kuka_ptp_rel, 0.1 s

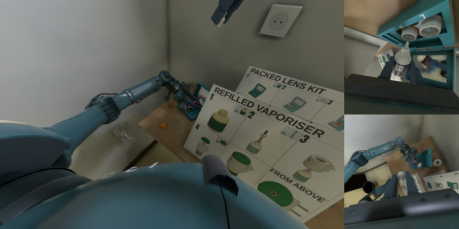R joints 105 14 -55 82 95 -102 -163, 460 16 455, 22 41 -88, 84 -55 -5, 20. L joints 57 22 -56 58 -72 68 104, 577 38 74, 0 -83 -56, 100 -2 2, 35. Torso joints 381. Base. Head 17 49. Camera 104 23 506, 63 19 -75, 29 -96 0

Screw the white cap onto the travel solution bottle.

R: GRIP(17.8)
L: PTP_REL {A1 -0.04, A2 0.06, A3 -0.06, A4 0.16, A5 -0.03, A6 -0.08, A7 0.10}
L: GRIP(32.6)
